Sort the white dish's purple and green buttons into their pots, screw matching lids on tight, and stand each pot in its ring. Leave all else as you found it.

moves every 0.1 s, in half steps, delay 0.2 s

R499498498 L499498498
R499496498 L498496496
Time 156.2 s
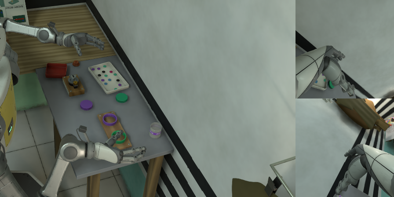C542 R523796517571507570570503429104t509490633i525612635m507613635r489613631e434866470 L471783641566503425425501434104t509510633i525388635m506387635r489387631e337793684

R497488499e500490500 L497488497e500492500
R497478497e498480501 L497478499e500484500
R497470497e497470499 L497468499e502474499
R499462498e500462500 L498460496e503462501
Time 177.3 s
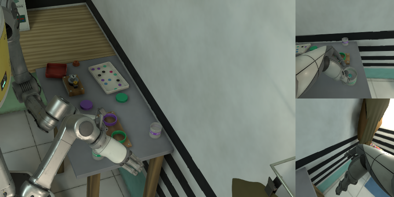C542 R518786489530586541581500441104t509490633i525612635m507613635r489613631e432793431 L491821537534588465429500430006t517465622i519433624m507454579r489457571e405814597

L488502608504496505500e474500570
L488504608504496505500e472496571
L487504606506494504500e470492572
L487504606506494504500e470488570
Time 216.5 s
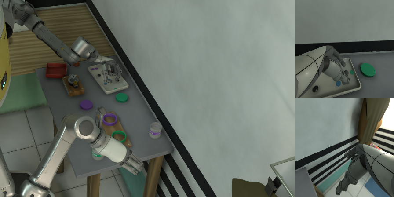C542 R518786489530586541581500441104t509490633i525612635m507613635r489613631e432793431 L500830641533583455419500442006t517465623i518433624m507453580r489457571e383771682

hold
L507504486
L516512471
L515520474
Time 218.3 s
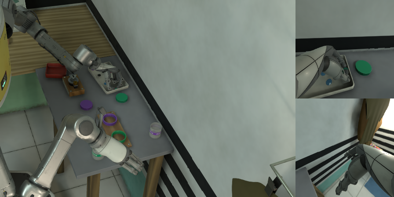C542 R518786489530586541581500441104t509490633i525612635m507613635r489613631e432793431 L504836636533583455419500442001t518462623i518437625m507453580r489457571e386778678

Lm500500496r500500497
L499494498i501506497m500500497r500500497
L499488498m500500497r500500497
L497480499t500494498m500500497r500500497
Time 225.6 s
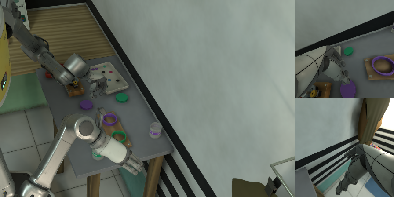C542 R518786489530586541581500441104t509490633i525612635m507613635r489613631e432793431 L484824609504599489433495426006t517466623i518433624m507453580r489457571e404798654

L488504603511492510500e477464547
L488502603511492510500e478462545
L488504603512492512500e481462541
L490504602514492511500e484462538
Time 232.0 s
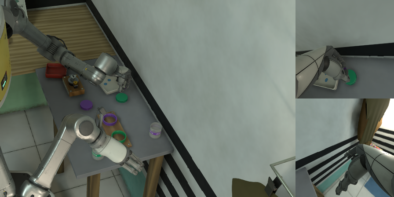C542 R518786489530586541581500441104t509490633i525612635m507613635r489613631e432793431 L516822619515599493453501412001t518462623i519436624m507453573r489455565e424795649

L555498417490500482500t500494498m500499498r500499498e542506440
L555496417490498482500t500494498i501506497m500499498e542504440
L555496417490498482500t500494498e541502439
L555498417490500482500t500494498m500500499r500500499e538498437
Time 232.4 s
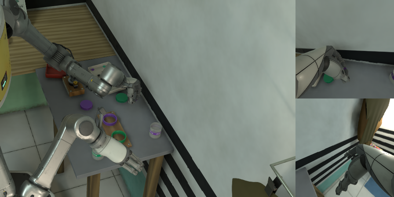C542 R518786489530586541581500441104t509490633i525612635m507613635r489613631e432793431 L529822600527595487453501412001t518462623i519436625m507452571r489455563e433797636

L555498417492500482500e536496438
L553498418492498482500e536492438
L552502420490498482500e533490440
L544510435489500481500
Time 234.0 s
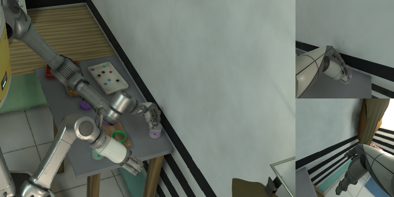C542 R518786489530586541581500441104t509490633i525612635m507613635r489613631e432793431 L551824568550583475455500411001t518462623i518436624m507453573r489456565e446796611

hold
Lt500498499i500502499
Lt500499500i500501500
Lt500501500i500499500
hold
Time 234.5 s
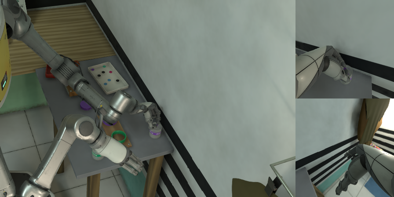C542 R518786489530586541581500441104t509490633i525612635m507613635r489613631e432793431 L551824568550583475455500411001t518462623i518436624m507453573r489456565e446796611

Lt500502500i500498500
Lt500504500i500497500m500500502r500501503
Li500498500m500499504r500501504
Lt500502500m500500506r500501505
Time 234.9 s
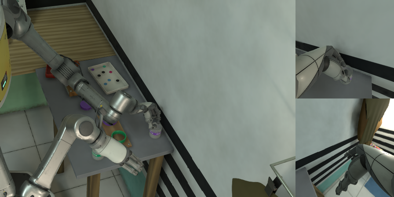C542 R518786489530586541581500441104t509490633i525612635m507613635r489613631e432793431 L551824568550583475455500411003t517463623i518434624m507453573r489456565e446796611

Lm500500505
Lr500500502
L492492512503502501500m500500502r500500501
L481480532510510507500
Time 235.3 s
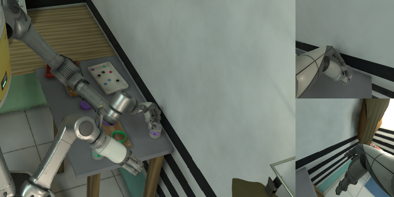C542 R518786489530586541581500441104t509490633i525612635m507613635r489613631e432793431 L551824568550583475455500411007t517466623i519433624m507453579r489457570e446796611

L469478555513516510500e490494563
L457488576514518511500i500501499e477496582
L449498588515520513500e465498590
L447502593516520512500e460494589
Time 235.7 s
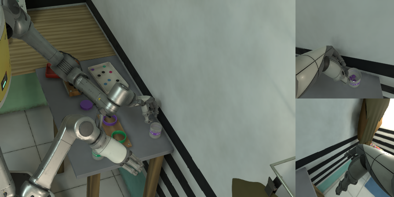C542 R518786489530586541581500441104t509490633i525612635m507613635r489613631e432793431 L547821576544587477448504415007t517466623i519433624m507453580r489457571e445796619

L446502591516518512500e458488588
L448502590515518513500e457482586
L449504588515518513500e454476585
L447504589516518511500e454472584
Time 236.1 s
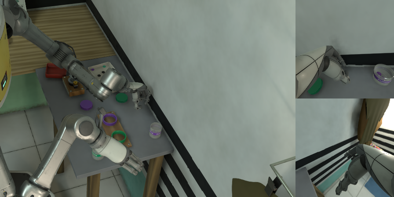C542 R518786489530586541581500441104t509490633i525612635m507613635r489613631e432793431 L535821596532593483436508424006t517466623i519433623m507453580r489457571e436794639

L447504589516518511500e451466583
L448504590515518513500
L450502590515518513500
L449504588515518513500
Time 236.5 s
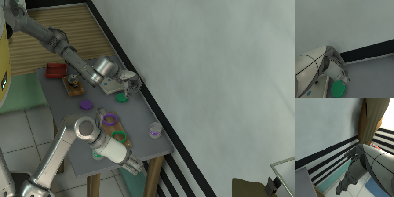C542 R518786489530586541581500441104t509490633i525612635m507613635r489613631e432793431 L523823616522597490425511435006t517466623i519433623m507453580r489457571e425788658

L446504587516518512500e448444571
L446504587516520511500e449436568
L446504587514518511500e448434560
L447504589515518513500
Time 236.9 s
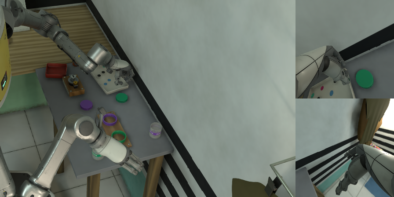C542 R518786489530586541581500441104t509490633i525612635m507613635r489613631e432793431 L512824636512599499415510448006t517466623i519433623m507453580r489457571e413778674

L449502588516518512500
L446504587516518512500
L446504587514518511500
L448504586514518511500e460426533
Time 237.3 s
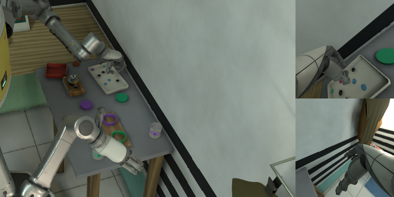C542 R518786489530586541581500441104t509490633i525612635m507613635r489613631e432793431 L500825656504599510408507461006t517466623i519433623m507453580r489457571e401763686

L453510577516518511500e471438524
L463518560516518512500e484460514
L475518537513514510500e494478507
L488508516506508504500e499490503
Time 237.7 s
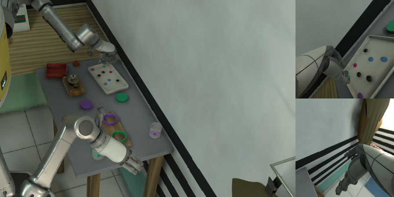C542 R518786489530586541581500441104t509490633i525612635m507613635r489613631e432793431 L489828675497598521403502475006t517466623i519433623m507453580r489457571e391748693

Le502502499
hold
L498498496
hold
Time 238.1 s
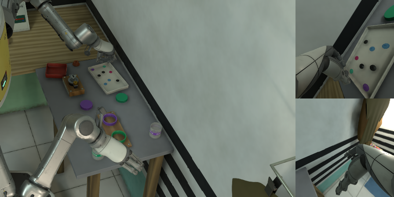C542 R518786489530586541581500441104t509490633i525612635m507613635r489613631e432793431 L487830678495597525402500481006t517466623i519433623m507453580r489457571e390745694

hold
L499498494
hold
hold
L497500497500498500500
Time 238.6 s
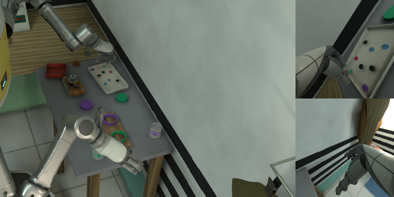C542 R518786489530586541581500441104t509490633i525612635m507613635r489613631e432793431 L487830678495597525402500480006t517466623i519433623m507453580r489457571e390745694

L494514496500492500500
L493530494500486500500
L496530495
L497522497502496499500
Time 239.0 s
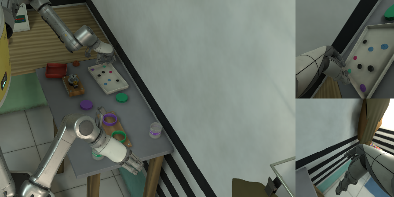C542 R518786489530586541581500441104t509490633i525612635m507613635r489613631e432793431 L487832677494597525403500476006t517466623i519433623m507453580r489457571e390747693

L497510499
L497502499500500500500
L499498498
hold
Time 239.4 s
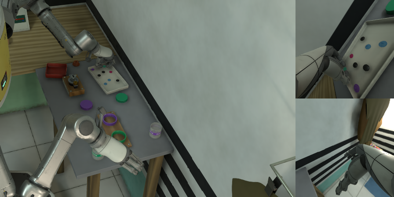C542 R518786489530586541581500441104t509490633i525612635m507613635r489613631e432793431 L486837677493597525404500473006t517466623i519434623m507453580r489457571e390753691

hold
hold
Lt501497499i500502500
Lt501494500i500504501
L500498500i500504500
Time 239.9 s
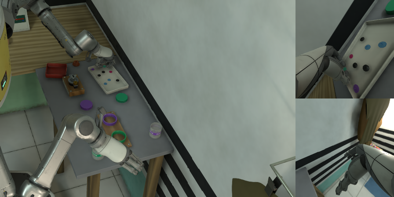C542 R518786489530586541581500441104t509490633i525612635m507613635r489613631e432793431 L486837677493597525404500473006t517466623i519434623m507453580r489457571e390753691

Lt501495500i501505500
Lt500498499i500502499
Lt501495498i501505498m500500497r500499498
Li501505497r500500497
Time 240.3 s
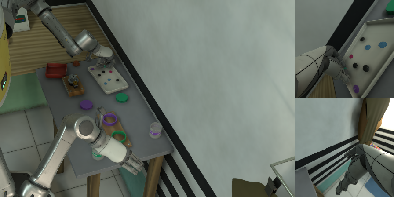C542 R518786489530586541581500441104t509490633i525612635m507613635r489613631e432793431 L487837677493597525404500473001t518462623i519436624m507453580r489457571e390753691

Lt501493498i501506498m500500496r500500497
Lm500500497r500500497
Lm500500497r500500497
L497496499i501506497m500500497r500500497
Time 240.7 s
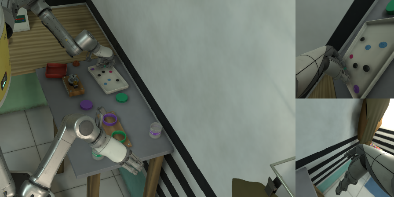C542 R518786489530586541581500441104t509490633i525612635m507613635r489613631e432793431 L487837677493597525404500473001t518462623i519436624m507453576r489457568e390753691

L497492499
L499482498t501494497i501506497m500500497r500499497
L499472498t500496498i500504498m500499498r500499498
L497464499r500499500
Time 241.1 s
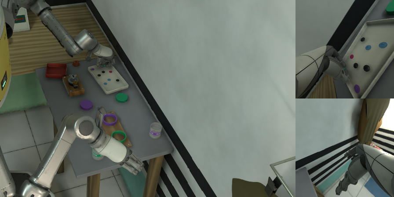C542 R518786489530586541581500441104t509490633i525612635m507613635r489613631e432793431 L486836677493597525404500473001t518462623i519436624m507453573r489456565e390752692

L497460499m500500501
L499462498r500500502
L499478498
L499492498
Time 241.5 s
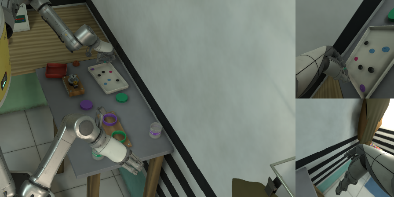C542 R518786489530586541581500441104t509490633i525612635m507613635r489613631e432793431 L486829677493597525404500473001t518462623i518436624m507453572r489455564e390747693

hold
hold
L499484472495500498500e507492501
L499470444488500497500
L501476417485502496500
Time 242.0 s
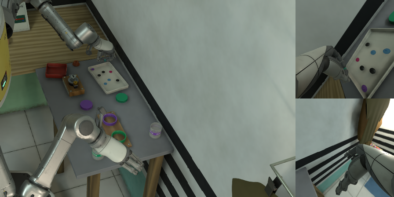C542 R518786489530586541581500441104t509490633i525612635m507613635r489613631e432793431 L487827677493597525404500473001t518462623i518436624m507453572r489455565e390746694

L502488399485502496500
L503494392486500497500
L503496392483500496500
L503496392483500496500e529556476
